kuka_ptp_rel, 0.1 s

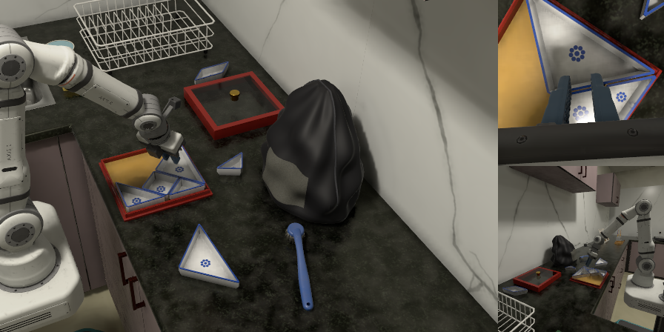R joints -9 5 132 27 24 129, 482 108 93, 33 24 -91, 60 -80 0, 21. Torso joints 434. Base. Camera 74 -1092 1166, 36 66 -66, 89 -45 3

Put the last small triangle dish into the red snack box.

PTP_REL {A1 0.11, A2 2.83, A3 -3.94, A4 -2.76, A5 0.49, A6 4.62}
